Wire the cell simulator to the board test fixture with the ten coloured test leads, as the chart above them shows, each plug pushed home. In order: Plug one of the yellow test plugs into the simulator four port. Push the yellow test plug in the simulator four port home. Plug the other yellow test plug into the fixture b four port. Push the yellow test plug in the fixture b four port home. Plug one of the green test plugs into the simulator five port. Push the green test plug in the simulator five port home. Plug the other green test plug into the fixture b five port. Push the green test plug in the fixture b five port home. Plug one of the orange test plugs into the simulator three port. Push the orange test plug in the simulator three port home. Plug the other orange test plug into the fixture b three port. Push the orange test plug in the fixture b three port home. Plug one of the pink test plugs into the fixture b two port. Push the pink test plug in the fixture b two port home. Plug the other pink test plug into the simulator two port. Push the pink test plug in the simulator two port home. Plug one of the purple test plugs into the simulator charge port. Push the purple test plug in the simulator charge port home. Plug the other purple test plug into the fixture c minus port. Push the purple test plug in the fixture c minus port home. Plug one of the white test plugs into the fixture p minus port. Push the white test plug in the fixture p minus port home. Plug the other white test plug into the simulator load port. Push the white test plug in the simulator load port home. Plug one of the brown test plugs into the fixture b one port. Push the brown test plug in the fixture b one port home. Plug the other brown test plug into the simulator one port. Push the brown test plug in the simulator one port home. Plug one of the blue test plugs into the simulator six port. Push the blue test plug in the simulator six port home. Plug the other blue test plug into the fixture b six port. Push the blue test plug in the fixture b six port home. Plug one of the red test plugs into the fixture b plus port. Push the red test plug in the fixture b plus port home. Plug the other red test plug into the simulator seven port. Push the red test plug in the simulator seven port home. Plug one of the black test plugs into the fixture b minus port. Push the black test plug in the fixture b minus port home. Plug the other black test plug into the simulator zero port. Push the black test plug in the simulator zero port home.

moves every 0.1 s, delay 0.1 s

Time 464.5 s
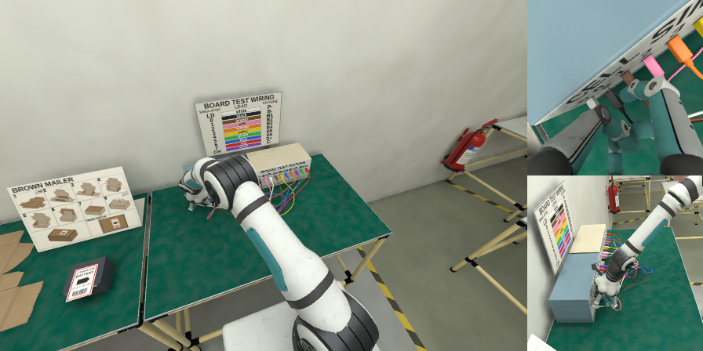C543 R419699423486588546525548416039t500528600i520497640m516522609r484522608l480498639e482583332

Ri504502503l490499505
Ri500503502l493499504
Ri498504501l495500504
Ri497504501l498500503
R500501498i499503502l499500503
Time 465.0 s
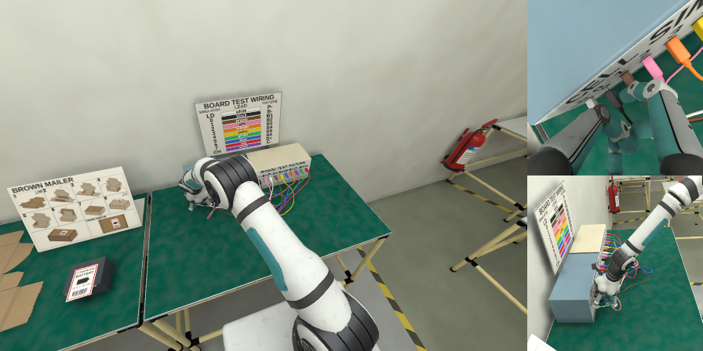C543 R420698423486588546525548416039t500528600i518499642m516522609r484522608l478498641e482582332

R501501496501499500500i502500503l499499503
R503501493501498500500i506497503
R504502490501497500500i507494502l495501503
R503502491501497500500i505495500l493503502
R502502493501498500500i505496499l491505501
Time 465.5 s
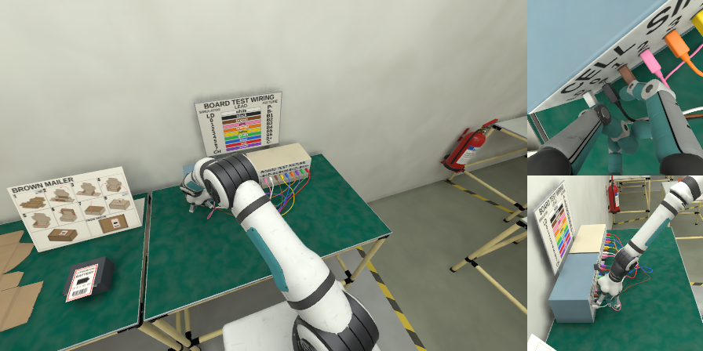C543 R420699420484587547528549418039t500528600i521495644m516522609r484522608l478497643e483580331

Ri501499498l493503499
Ri499502499l494502498
Ri498503500l496501499
Rl499500500
Ri493500500l508497501
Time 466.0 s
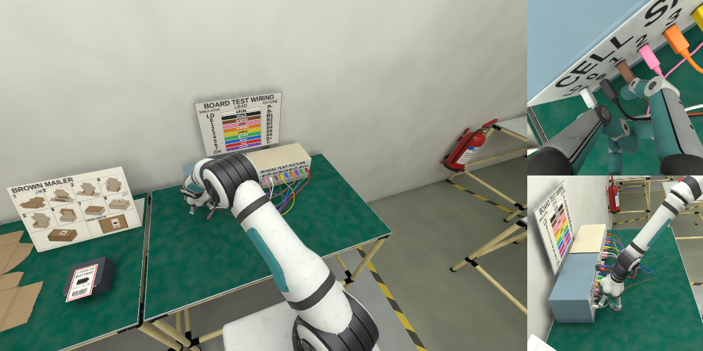C543 R420700419484587547528550418039t500528600i521496643m516522609r484522608l476498640e483580331

Ri492499500
Ri492500499l507498501
Ri491502497l507500500
Ri491502496l506501500
Ri491502496l507502499
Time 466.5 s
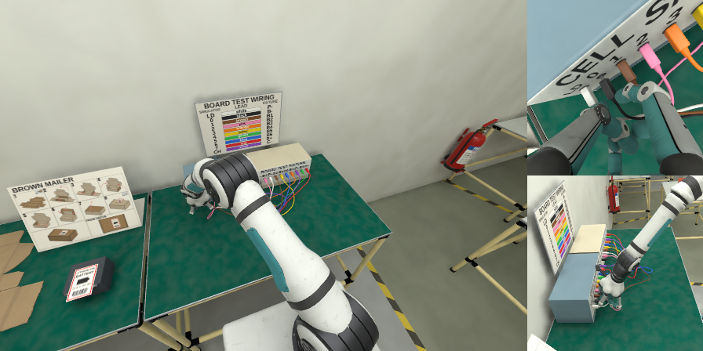C543 R420700419484587547529550418039t500528600i511497642m516522609r484522608l486496642e483580331

Ri491502496l508503498
Ri490502495l509503497
R501499499l509502496
Rl510501495
hold
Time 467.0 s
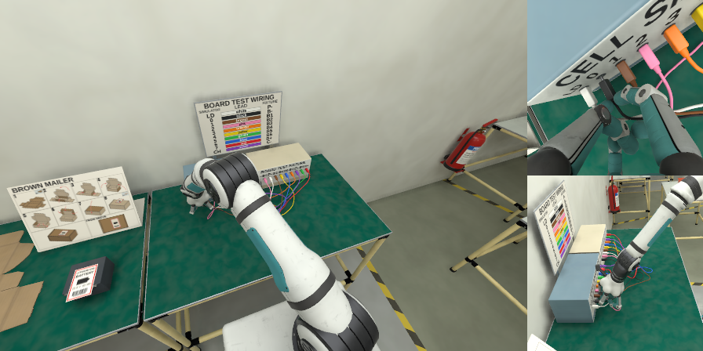C543 R420700419484587547529550418039t500528600i510497643m516522609r484522608l490498643e483580331

hold
R501498502
R500498505
R498498508
R497498510
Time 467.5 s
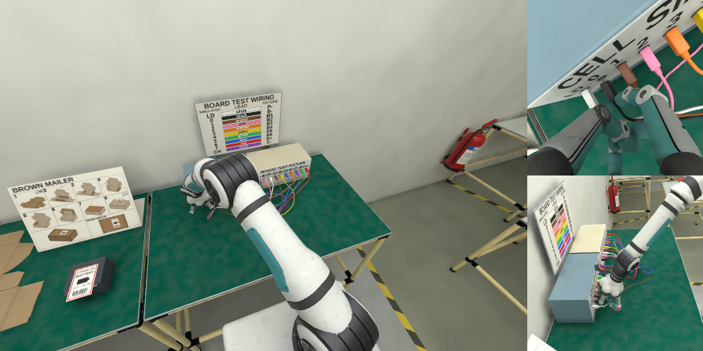C543 R420699420484587547529550418039t500528600i510500642m516522609r484522608l490501642e483580331

R497498510
R498498510i490495496l508493497
R498497510i490493496
R497496509i491492497l508489499
R498496508l507488499
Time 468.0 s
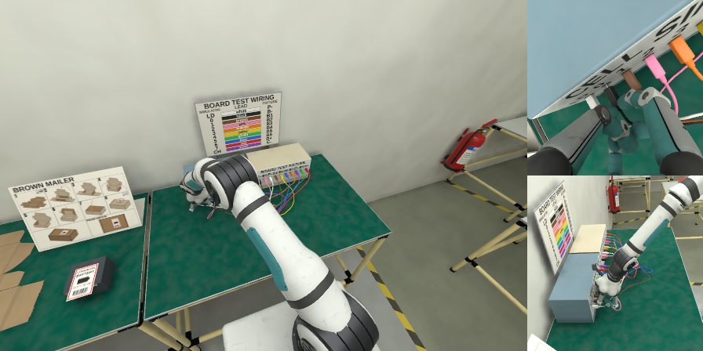C543 R419699423485587547529549418039t500528600i511503641m516522609r484522608l490509640e482583333

R498496508i491495497l506487500
R498498508
hold
R499500505
R499501505
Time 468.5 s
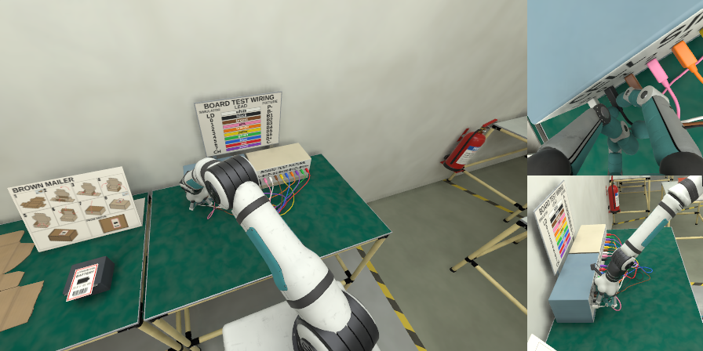C543 R419699424484587547529549418039t500528600i511502642m516522609r484522608l490509640e482583334

R500501501
R502500497
R503499494
R503499493
Ri491502495l507493498
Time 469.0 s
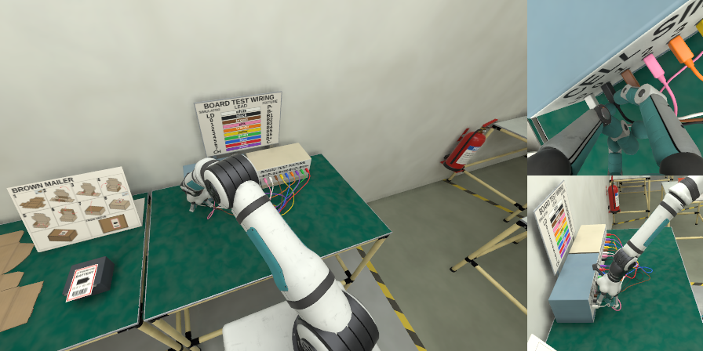C543 R420699421484587547529550418039t500528600i510495644m516522609r484522608l490501642e483581332

Ri491505494l507496497
Ri490506493
hold
Ri506498500l494498500
hold
hold
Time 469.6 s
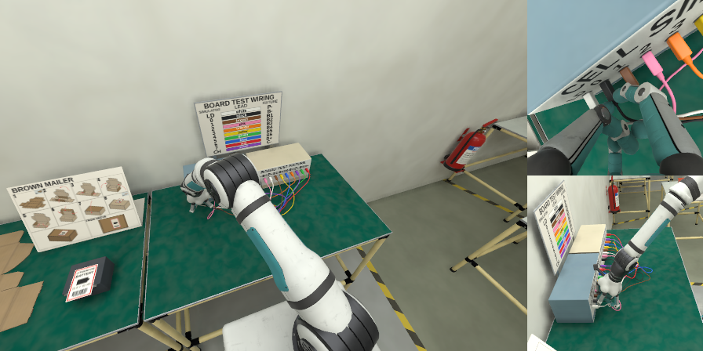C543 R420699421484587547529550418039t500528600i514493643m516522609r484522608l487499642e483581331

Ri506498500l494498500
Ri504500501l495497502
Ri502500501l494495504
R501499499i500501501l494493504
Ri499501501l494492504
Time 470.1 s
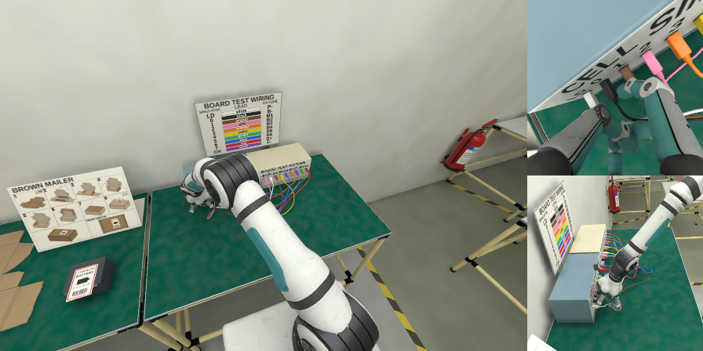C543 R420699421484587547529550418039t500528600i518492644m516522609r484522608l483497643e483581332

Ri499501501l493492504
Rl493496504
Rl493502504
Rl493507503
Rl494509502
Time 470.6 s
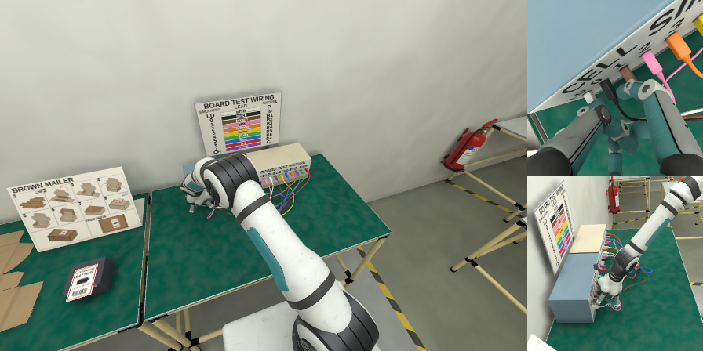C543 R420699421484587547528550418039t500528600i517493645m516522609r484522608l482491645e483581331

Rl496509501
R501499497l496509499
R502495494l496509499
R504482489l495506499
R507469485l500498500
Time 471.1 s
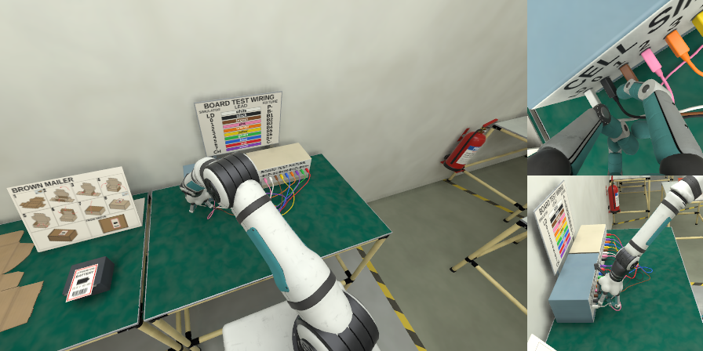C543 R421696419484587547529550418039t500528600i517493645m516522609r484522608l478503644e484577329

R509460483499503500500l503493502
R511460483497507499500i500501501l504493502
R513471486496514499500l503495502
R516485490495521499500
R521495491495531499500
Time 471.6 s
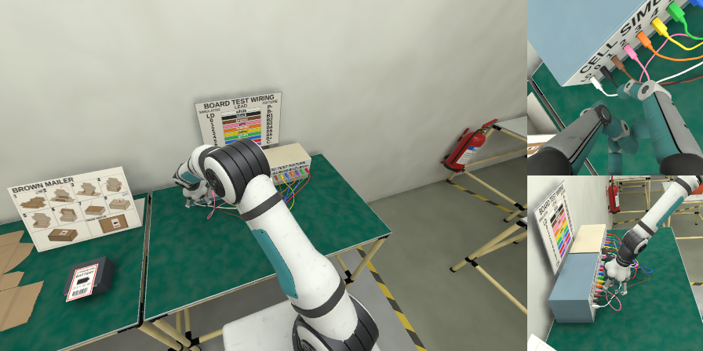C543 R427680411494589545512546412039t500528600i518494646m516522609r484522608l482495647e488565322

R526498490495539500500l501500500
R531498489495546501500
R534498489494551502500
R536499490495553503500
R537499491496553504500
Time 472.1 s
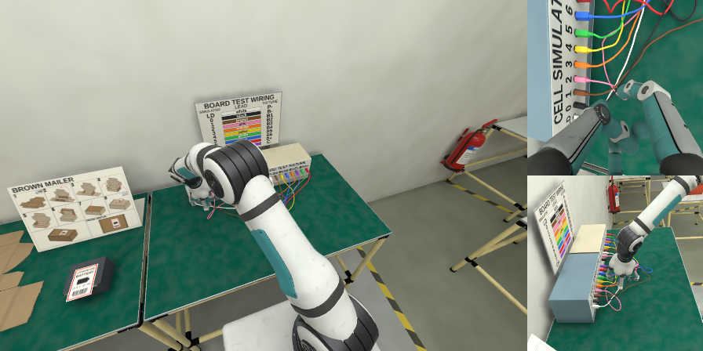C543 R444679405524593528437536431039t500528600i517494646m516522609r484522608l483495647e488567324

R538499490496553504500
R540499490497553505500
R540499490498553505500
R541498490499553505500
R542498490500553504500
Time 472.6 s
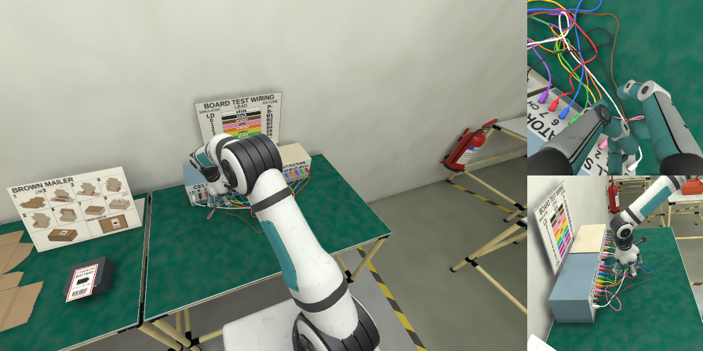C543 R465679399526596496405526516039t500528600i517494646m516522609r484522608l483495647e497565329

R542498490501552503500
R542499489502552503500
R542499488502553502500
R543499488501553501500
R543499488501552501500
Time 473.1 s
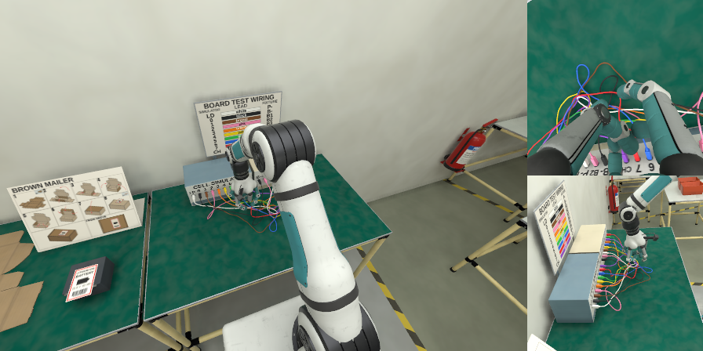C543 R486679393508598481462521590039t500528600i517494646m516522609r484522608l483495647e512557329

R543499487501552500500
R544498485500552500500
R543499485500552500500
R543499485500553500500
R542499484500553500500
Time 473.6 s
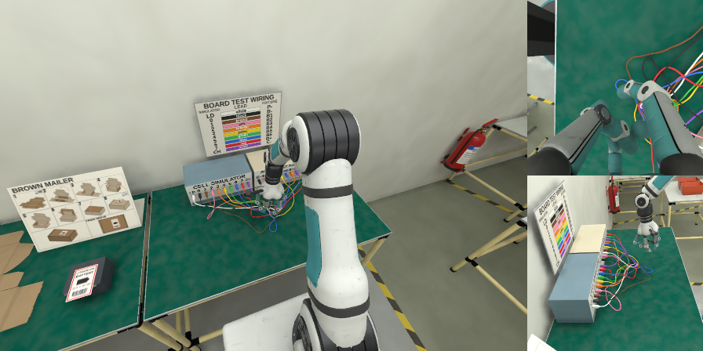C543 R509679386489598483555520581039t500528600i517494646m516522609r484522608l483495647e527549322

R542499483500552500500
R541499483499552500500
R540499483499552501500
R538499483500551501500
R536499483500549500500
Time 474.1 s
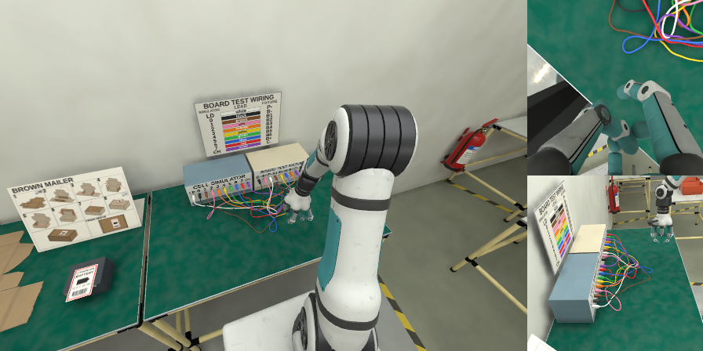C543 R530679378478598500597522498039t500528600i517494646m516522609r484522608l483495647e538542310

R532499485500544500500
R527500487501538500500
R521500490501528500500
R515500493501519501500
R508499496501512501500
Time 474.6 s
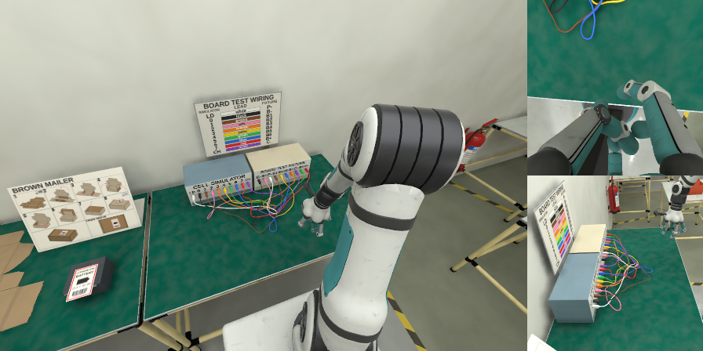C543 R544679373481597515577524441039t500528600i517494646m516522609r484522608l483495647e541539302

R504499497501506501500
hold
hold
hold
hold
hold
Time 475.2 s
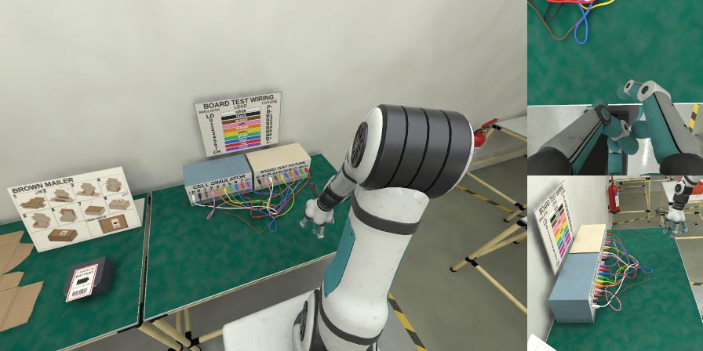C543 R545679372481597517573525437039t500528600i517494646m516522609r484522608l483495647e541538301

R501501500
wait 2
R501499499
hold
Rt500500501m500500501r500500501
Rt500491517i510497504m502503511r498503511l490496504
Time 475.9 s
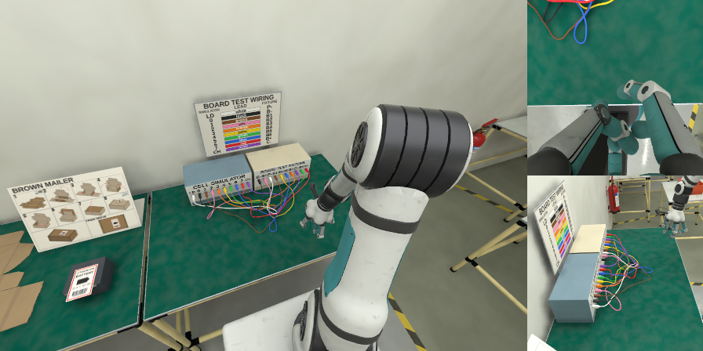C543 R545679372481597517573525437039t500528600i517494646m516522609r484522608l483495647e541538301

Rt500461542i532490507m512516530r488516531l468489507
Rt500418549i554483504m527537537r473537537l446482504
Rt500400529i557482496m532544525r468545525l444482496
Rt500423506i540487493m523532509r477532509l460487493
Rt500458493m513517499r487518499
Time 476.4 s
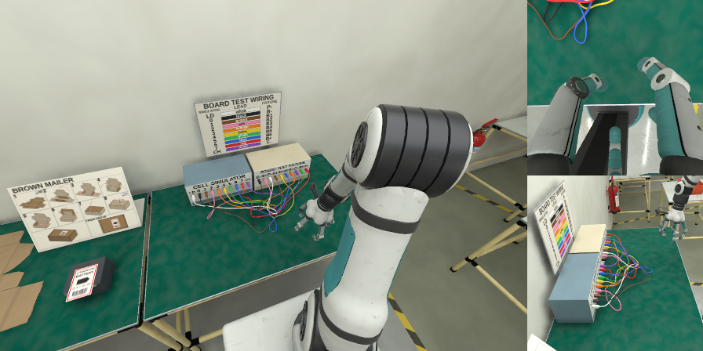C543 R545679372481597517573525437128t500436653i573477651m545562648r455562648l428476651e541538301

Rm505507498
Rm502503499
hold
hold
hold
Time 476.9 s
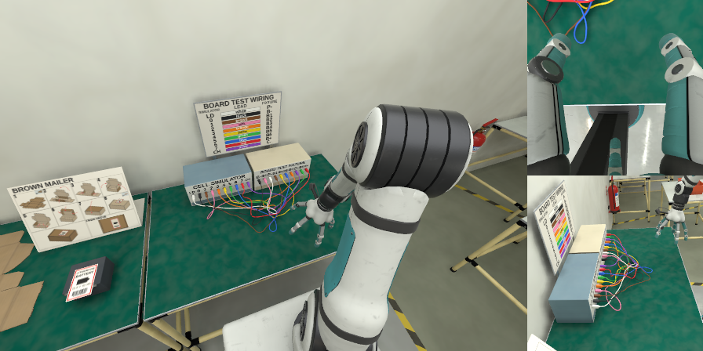C543 R545679372481597517573525437158t500410647i585473647m553573647r447573647l415472647e541538301

hold
hold
hold
hold
hold
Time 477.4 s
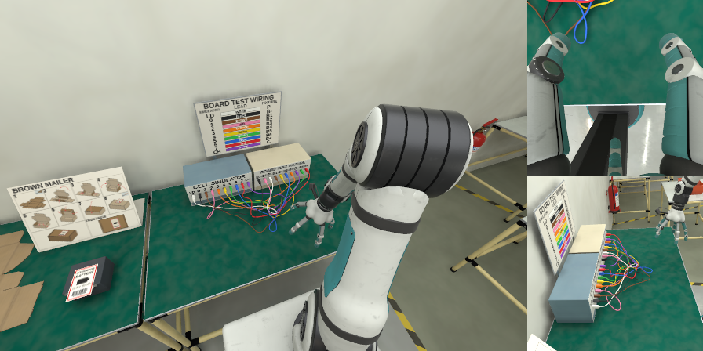C543 R545679372481597517573525437158t500410646i585473647m553573647r447573647l415472647e541538301

hold
hold
hold
hold
hold
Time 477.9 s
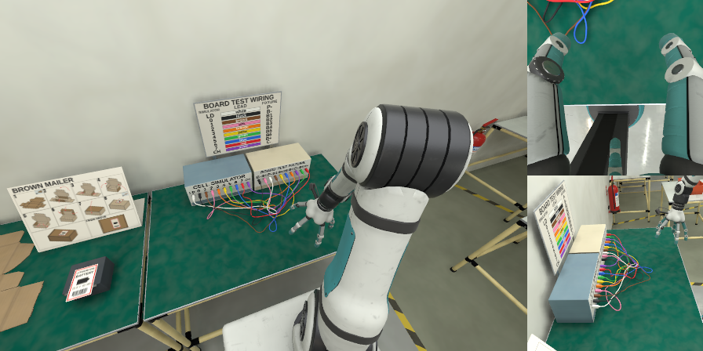C543 R545679372481597517573525437158t500410646i585473647m553573647r447573647l415472647e541538301

done
